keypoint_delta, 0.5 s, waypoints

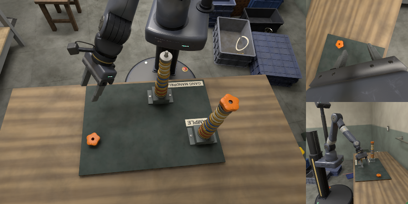R -185 528 322, -45 82 -35, -59 2 81, 63. Base. Camera 674, 4 88 47, 100 -4 0

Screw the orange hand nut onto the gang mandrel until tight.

R471524402507537565596534596 B500500500
